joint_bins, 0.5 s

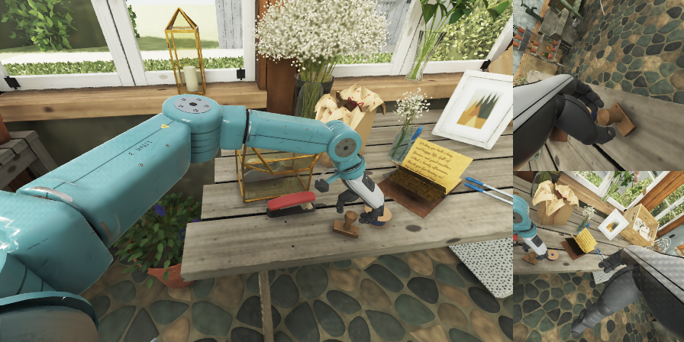R joints 142 36 -80 108 -85 100 -108, 461 -129 1179, 0 0 -100, 100 0 0, 96, tips 15 -12 123, 21 106 124, 4 106 125. L joints 102 25 -100 75 99 -49 -33, 624 82 835, 14 17 -98, -25 96 13, 41, tips 16 -19 124, 21 -75 125, 5 -77 125. Torso joints 202. Camera 183 52 1267, 62 47 -62, 60 -80 0

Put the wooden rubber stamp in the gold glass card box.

128 128 128 128 128 128 128 255 128 128 128 128 128 128 128 128 128 127 128 128 127 128 128 127 128 128 132 128 128 125 128 128 127 128 128
